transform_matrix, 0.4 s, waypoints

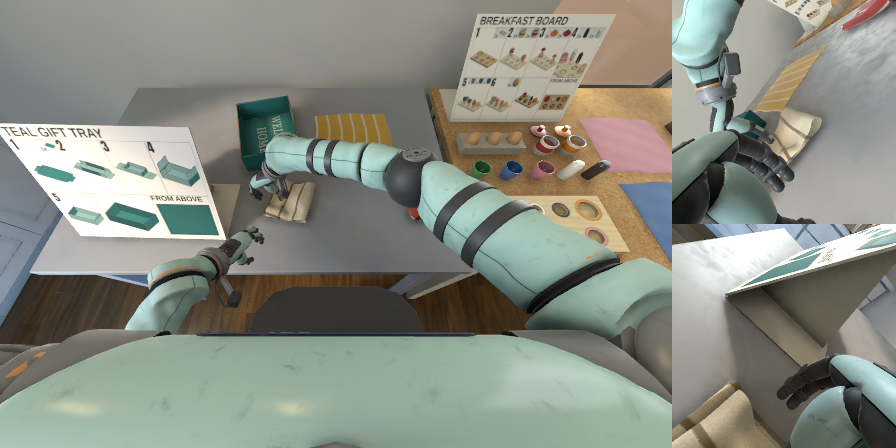R 450 197 840, -1 -8 -100, 15 99 -8, 52, tips 13 7 105, 18 71 105, 4 72 105. L 277 205 868, 17 -6 -98, -92 34 -18, 36, tips 13 -15 104, 18 -64 105, 3 -64 105. Base. Head 0 60. Camera 94 3 1403, 43 0 -90, 0 -100 0
right matrix: -0.988 0.151 -0.014 0.450 0.151 0.985 -0.079 0.197 0.002 -0.080 -0.997 0.840; gripper: 0.052; thumb: 0.013 0.007 0.105; index: 0.018 0.071 0.105; middle: 0.004 0.072 0.105
left matrix: -0.348 -0.923 0.166 0.277 -0.938 0.342 -0.065 0.205 0.003 -0.178 -0.984 0.868; gripper: 0.036; thumb: 0.013 -0.015 0.104; index: 0.018 -0.064 0.105; middle: 0.003 -0.064 0.105
base: 0.000 0.000 0.000
head: 0.000 1.052

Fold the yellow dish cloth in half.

right matrix: -0.979 0.202 -0.006 0.451 0.202 0.979 -0.015 0.182 0.003 -0.016 -1.000 0.874; gripper: 0.044; thumb: 0.013 0.009 0.105; index: 0.018 0.070 0.105; middle: 0.004 0.069 0.105
left matrix: -0.348 -0.923 0.166 0.277 -0.938 0.342 -0.064 0.205 0.002 -0.178 -0.984 0.868
